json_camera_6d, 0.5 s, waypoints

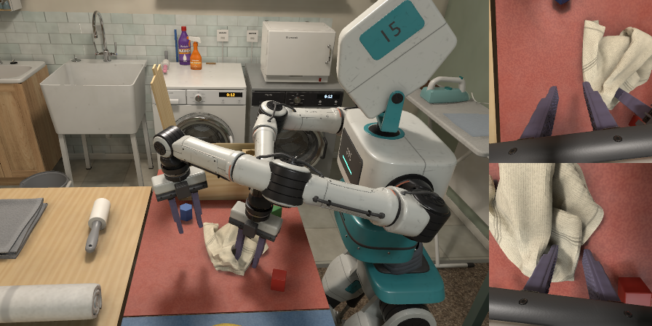R 7 265 1056, -15 82 54, 90 34 -26, 42. L -147 167 1026, 10 84 54, 94 -26 23, 42. Base. Camera 773, 3 -87 -50
{"right": {"position": [0.007, 0.265, 1.056], "rotation": [0.402, -0.451, 0.797, 0.903, 0.342, -0.261], "gripper": 0.042}, "left": {"position": [-0.147, 0.167, 1.026], "rotation": [-0.332, -0.479, 0.812, 0.938, -0.262, 0.229], "gripper": 0.042}, "base": [0.000, 0.000, 0.000]}

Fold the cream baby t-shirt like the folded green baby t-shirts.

{"right": {"position": [0.006, 0.268, 1.057], "rotation": [0.401, -0.449, 0.799, 0.904, 0.338, -0.264], "gripper": 0.000}, "left": {"position": [-0.147, 0.167, 1.026], "rotation": [-0.332, -0.479, 0.812, 0.938, -0.262, 0.229], "gripper": 0.042}, "base": [0.000, 0.000, 0.000]}
